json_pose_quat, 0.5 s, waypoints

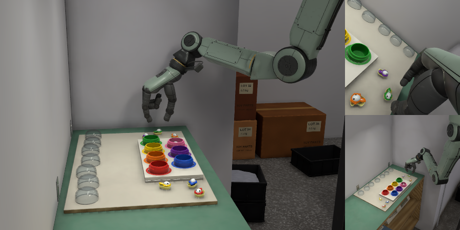R 447 -391 68, 1 0 -100, 99 -14 1, 22, tips 19 28 148, 20 85 150, 8 53 89, -13 48 80. Base. Camera 906 919 464, -35 -90 -27, -93 36 1
{"arm": {"position": [0.447, -0.391, 0.068], "rotation": [0.004, 0.756, 0.654, 0.001], "gripper": 0.022, "thumb": [0.019, 0.028, 0.148], "index": [0.020, 0.085, 0.150], "middle": [0.008, 0.053, 0.089], "ring": [-0.013, 0.048, 0.080]}, "base": [0.000, 0.000, 0.000]}

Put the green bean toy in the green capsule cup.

{"arm": {"position": [0.450, -0.394, 0.068], "rotation": [0.000, 0.657, 0.754, 0.002], "index": [0.020, 0.084, 0.150]}}
